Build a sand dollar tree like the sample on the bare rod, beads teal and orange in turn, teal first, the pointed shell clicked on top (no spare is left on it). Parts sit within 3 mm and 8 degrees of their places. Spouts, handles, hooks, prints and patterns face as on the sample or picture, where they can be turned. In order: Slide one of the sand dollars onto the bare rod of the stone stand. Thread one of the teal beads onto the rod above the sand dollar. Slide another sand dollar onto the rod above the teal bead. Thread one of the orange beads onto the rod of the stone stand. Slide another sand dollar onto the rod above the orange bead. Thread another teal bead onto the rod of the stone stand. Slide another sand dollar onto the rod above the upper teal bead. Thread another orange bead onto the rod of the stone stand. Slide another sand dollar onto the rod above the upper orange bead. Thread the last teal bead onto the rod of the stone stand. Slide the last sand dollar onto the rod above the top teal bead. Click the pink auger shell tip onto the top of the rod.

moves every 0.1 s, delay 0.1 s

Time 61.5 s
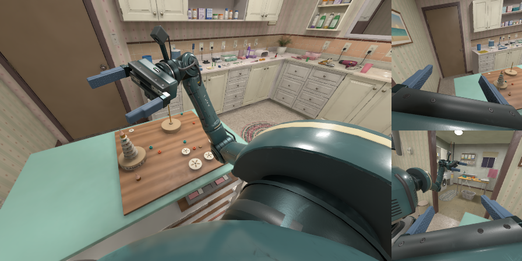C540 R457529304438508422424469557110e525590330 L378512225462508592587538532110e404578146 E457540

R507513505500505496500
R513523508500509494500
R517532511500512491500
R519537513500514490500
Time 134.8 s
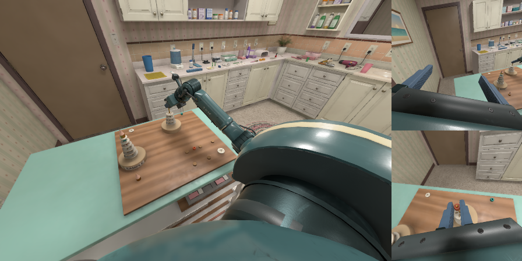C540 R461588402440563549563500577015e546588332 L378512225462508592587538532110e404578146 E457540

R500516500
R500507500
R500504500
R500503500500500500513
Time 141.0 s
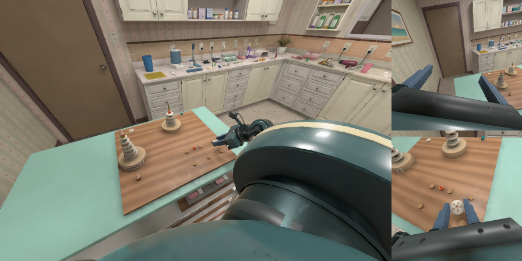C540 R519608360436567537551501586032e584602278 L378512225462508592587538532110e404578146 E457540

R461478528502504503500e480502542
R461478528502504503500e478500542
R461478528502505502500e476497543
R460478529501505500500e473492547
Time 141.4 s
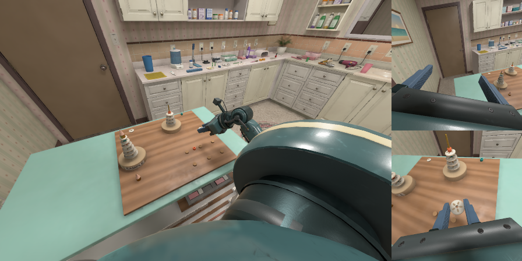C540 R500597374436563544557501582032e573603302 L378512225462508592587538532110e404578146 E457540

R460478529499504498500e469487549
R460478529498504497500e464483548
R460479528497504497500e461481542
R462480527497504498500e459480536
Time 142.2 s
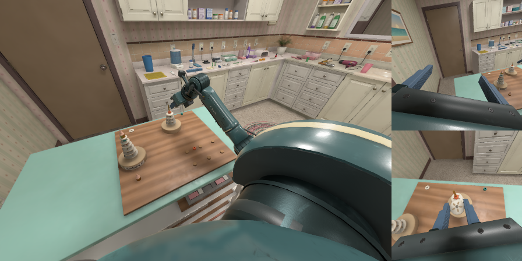C540 R471581395446569548566500575032e546590331 L378512225462508592587538533110e404578146 E457540

R496499502
hold
hold
R500500500
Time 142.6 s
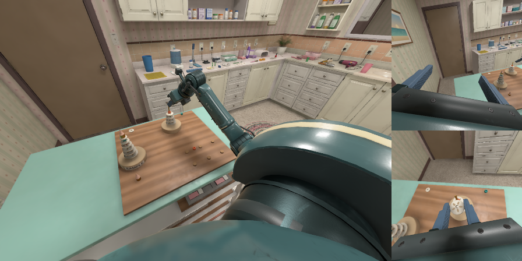C540 R468580396446569548566500575032e543588332 L378512225462508592587538532110e404578146 E457540

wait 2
R496500503
R491501507
R486502511
R484503513
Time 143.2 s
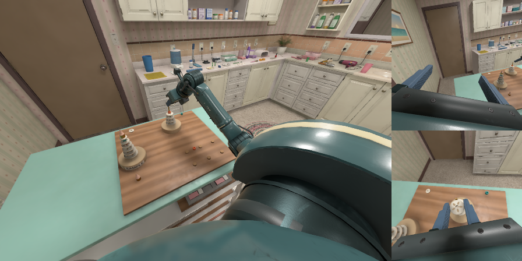C540 R466581398446569548566500575032e542588333 L378512225462508592587538532110e404578146 E457540

R488504510
R494505505
R498505502
R500506500
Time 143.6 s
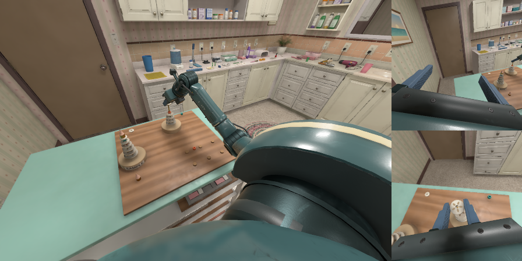C540 R461582402446569548566500575032e537586334 L378512225462508592587538532110e404578146 E457540

R500509500
R500512500
R500518500
R500520500
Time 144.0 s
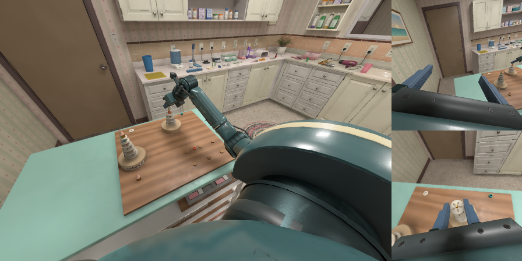C540 R461588402446569548566500575032e539589332 L378512225462508592587538532110e404578146 E457540

R500515500
R500507500
R500503500
R500503500500500499514
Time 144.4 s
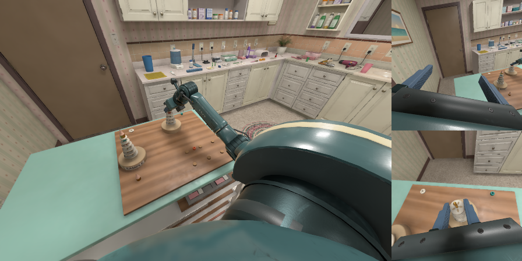C540 R461592402446569548566500575032e539590331 L378512225462508592587538532110e404578146 E457540

hold
hold
hold
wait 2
R504497496e502504497
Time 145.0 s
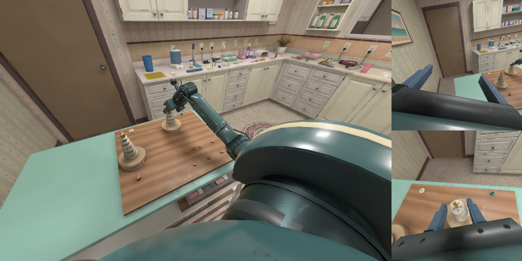C540 R461593402446570548566499575046e539590331 L378512225462508592587538532110e404578146 E457540

R510495492500501501500
R516491489
R522488489501501500500
R525489498501502501500
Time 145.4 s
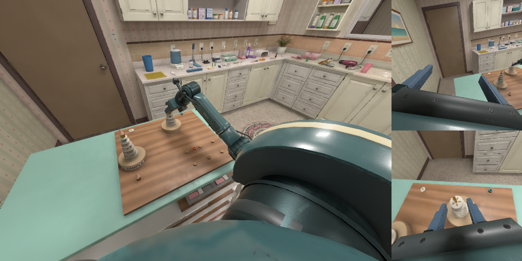C540 R466590398446569548567500574046e545592329 L378512225462508592587538532110e404578146 E457540

R525495510501504501482
R520506524502505502500
R513516534503505502500
R507523539503505502500
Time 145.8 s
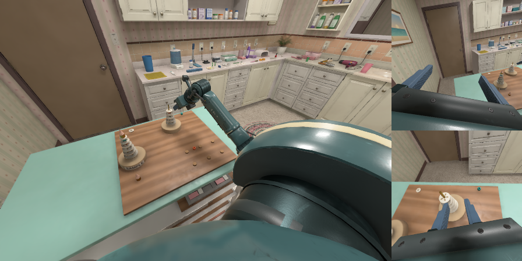C540 R475589403448567553571500571031e549591329 L378512225462507592587538532110e404578146 E457540

R502526540502505502500e485500502
R498528539502506502500
R496529538503506502500
R496527536503505502500
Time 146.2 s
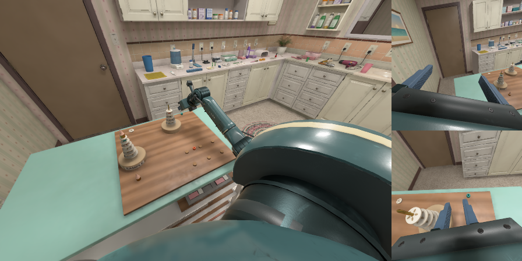C540 R477600420450564559576500565028e544591330 L378512225462507592587538532110e404578146 E457540

R497524532502504501500
R497517521502502501500
R497509512
R498504506501501500500
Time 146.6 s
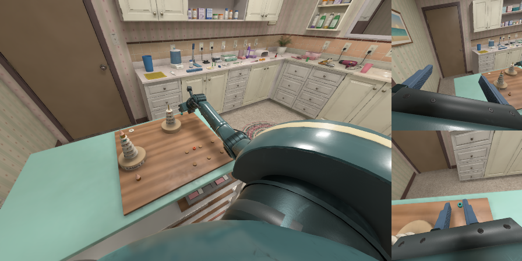C540 R476610433452561563579500561028e537588333 L378512225462508592587538532110e404578146 E457540

R499502503
hold
hold
hold
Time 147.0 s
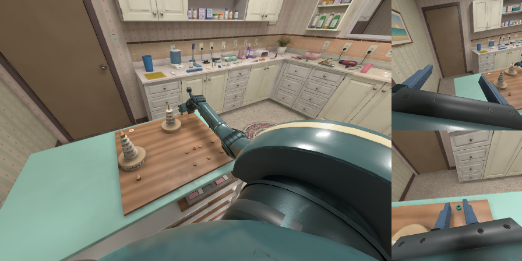C540 R475611435452560564580499560028e535587333 L378512225462508592587538532110e404578146 E457540

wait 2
R498505503500500500497
R496511506
R495517506500500501497
R496519505
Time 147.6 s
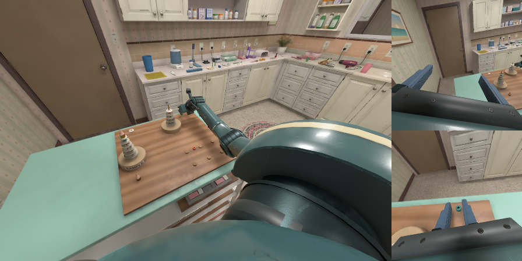C540 R474614437452560564580499560023e533586334 L378512225462508592587538532110e404578146 E457540

R498514502
R500508500
R500505500
R500503500
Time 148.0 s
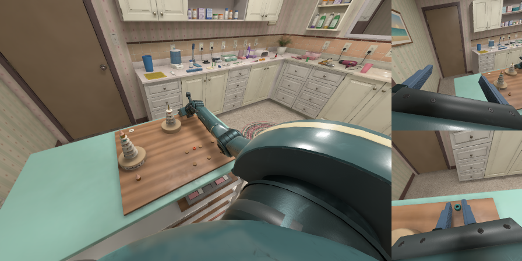C540 R473620438452560564580500560023e531586334 L378512225462508592587538532110e404578146 E457540

R500501500
R501500500500500500497
hold
R500500500500500500497
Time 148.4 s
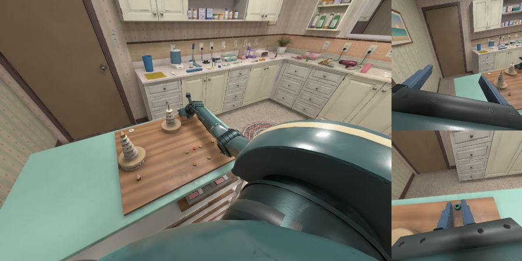C540 R473620438452560564580500560020e531586334 L378512225462508592587538532110e404578146 E457540

hold
R500500500500500500497
hold
R500500500500500500497
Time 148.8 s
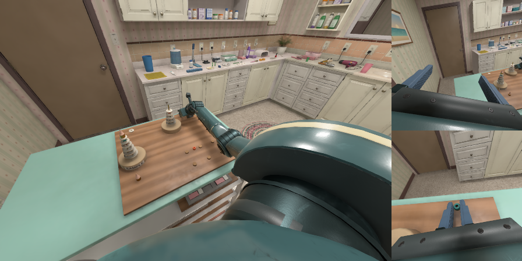C540 R473620438452560564580500560015e531586334 L378512225462508592587538532110e404578146 E457540

hold
R500499500500500500497
R500493500
R500486499
R499476494500498500500
R498468487500497499500e510505497
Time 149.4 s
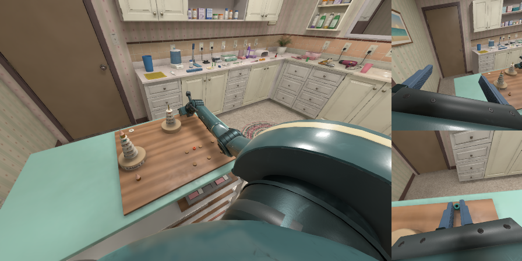C540 R473616437452560564580500560015e533586334 L378512225462508592587538532110e404578146 E457540

R496462478500495500500e513507495
R495460470500494500500e516507495
R494462465500493500500
R493464463499493500500
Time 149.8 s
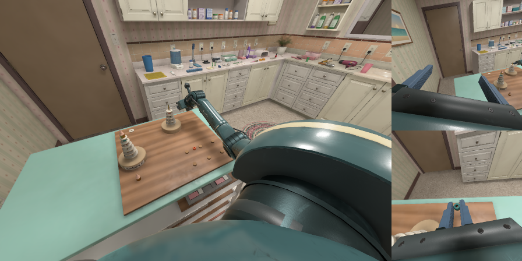C540 R472602428448560561576499565015e538588332 L378512225462508592587538532110e404578146 E457540

R493466461499493500500
R493469459500493500500
R493473460500493501500
R493477462499494501500
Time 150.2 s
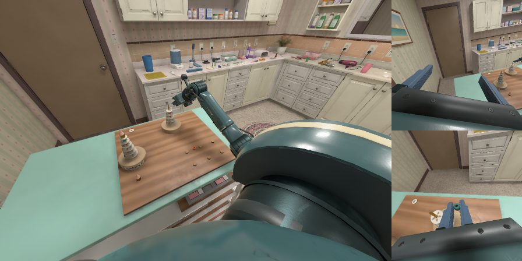C540 R469587411442560555569499573015e544590331 L378512225462508592587538532110e404578146 E457540

R495484472499496500500e501502498
R497491484500497500500
R498496492
R499498497
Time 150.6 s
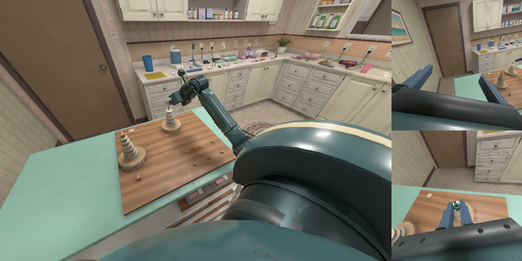C540 R467579399439560551564500577015e546591330 L378512225462507592587538532110e404578146 E457540

hold
R499500500
hold
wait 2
R495501504
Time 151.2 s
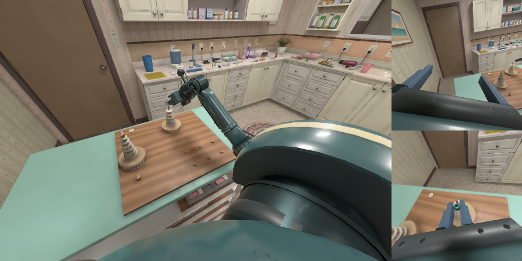C540 R467579398438560551564500577015e546591330 L378512225462508592587538532110e404578146 E457540

R490501507
R488503508
R488505508
R492505506
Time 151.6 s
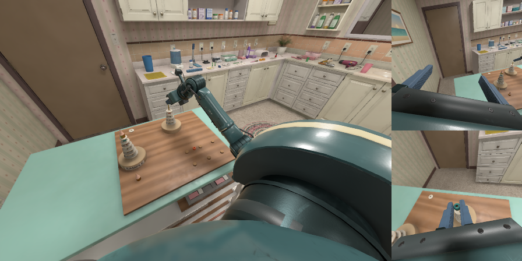C540 R463580400438560551564500577015e543590331 L378512225462508592587538532110e404578146 E457540

R497506502
R500507500
R500509500
R500514500
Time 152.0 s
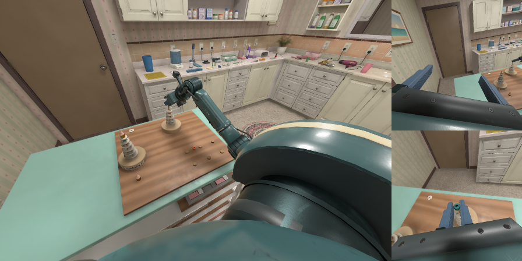C540 R461582402438560551564500577015e541590331 L378512225462508592587538532110e404578146 E457540

R500518500
R500514500
R500508500
R500504500
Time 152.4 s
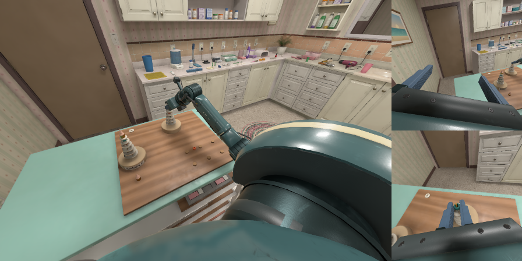C540 R461588402438560551564500577015e542593328 L378512225462508592587538532110e404578146 E457540

R500503500500500500513
hold
hold
hold
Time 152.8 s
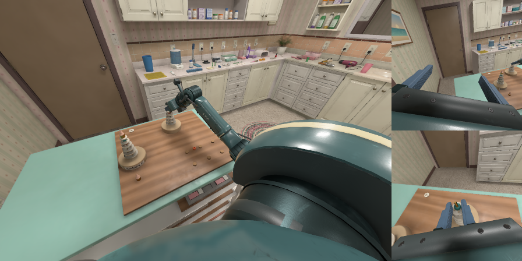C540 R461590402438560551564500577025e543593328 L378512225462508592587538532110e404578146 E457540

hold
hold
R505497496
R509494492
R508493487500499500500
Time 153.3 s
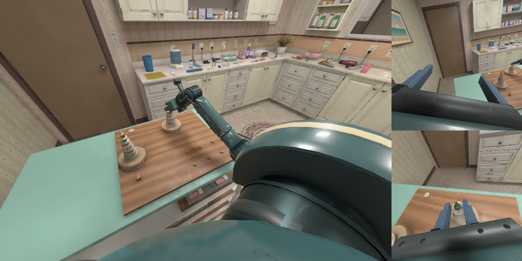C540 R463589400438560551564500577028e545593327 L378512225462508592587538532110e404578146 E457540

R502494483e503504495
R487498481500498500500e492506496
R470503482500497500512
R459508484500497500500
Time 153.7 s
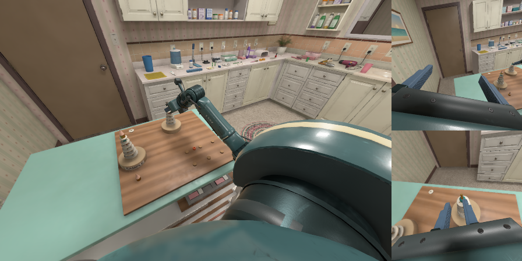C540 R460587393437560549562500579028e542595326 L378512225462508592587538532110e404578146 E457540

R455512487500497500500
R453515491500497500500
R454517495500497500500
R454520498500496500500
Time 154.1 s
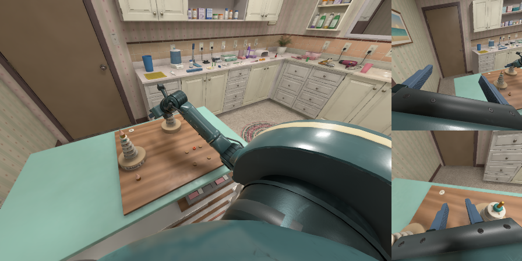C540 R443592389435560547558500581040e532596326 L378512225462508592587538533110e404578146 E457540

R455522501500496500500
R457523504500497500500
R459524506500497500500
R461524507500497500500
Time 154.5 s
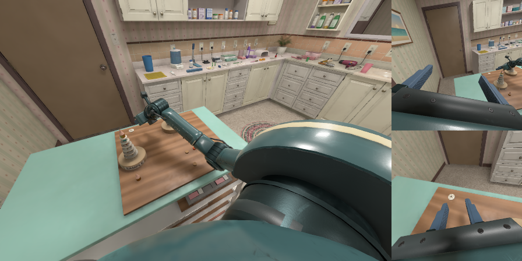C540 R423601389433560543554500584040e518593325 L378512225462508592587538533110e404578146 E457540

R466522508500498501500
R477516506501498501500
R487509504
R494504503
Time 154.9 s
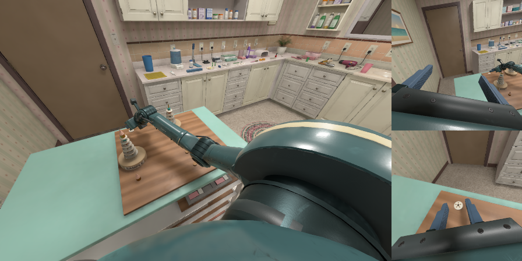C540 R408611392431560541550500586040e505587325 L378512225462508592587538532110e404578146 E457540

R497502501
R499501500
hold
hold
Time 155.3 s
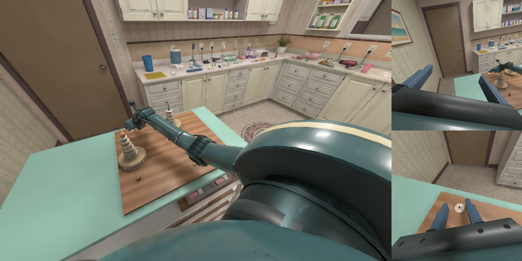C540 R406611392431559541550500586040e504586324 L378512225462508592587538532110e404578146 E457540

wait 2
R497505502500500500497
R495511504
R494516504500500500497
R495518503
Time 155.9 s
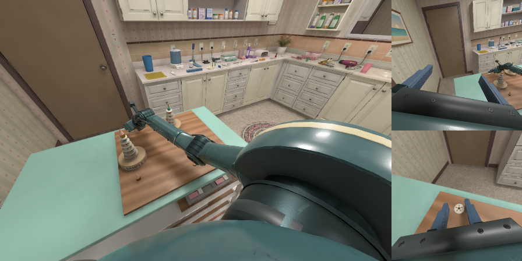C540 R405615393431559541550500586035e503585324 L378512225462508592587538532110e404578146 E457540

R497514502
R499508501
R501504500
R500502500
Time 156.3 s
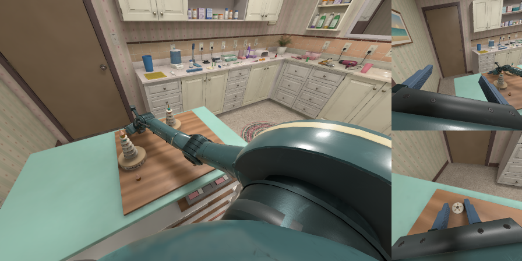C540 R404620394431559541550500586035e500584324 L378512225462508592587538532110e404578146 E457540

R500502500
hold
hold
R501500500499500500497
hold
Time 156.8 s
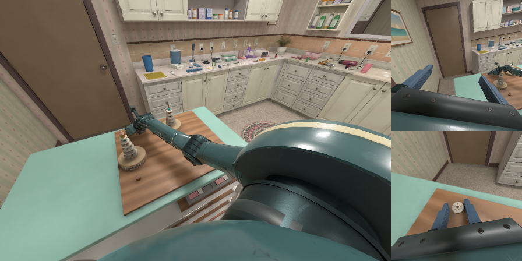C540 R404620394431559541550500586035e500584324 L378512225462508592587538532110e404578146 E457540

R500500500500500500497
hold
R500500500500500500497
hold
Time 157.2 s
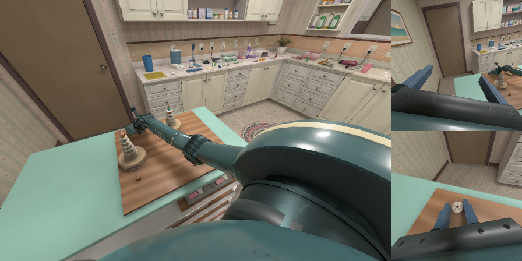C540 R404620394431560540550500586029e500584324 L378512225462508592587538532110e404578146 E457540

R500500500500500500497
hold
R500500500500500500497
hold
R500496500500500500497
R500490500
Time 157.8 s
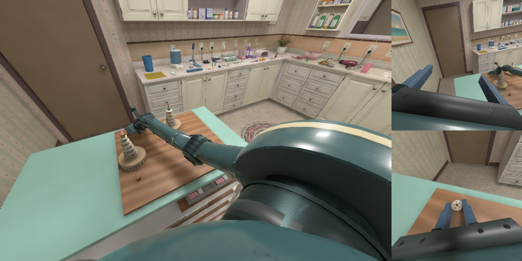C540 R404620394431560540550500586025e500584324 L378512225462508592587538532110e404578146 E457540

R503482501e503502500
R509473501500501500500
R518466501500502500500
R528464502500503500500
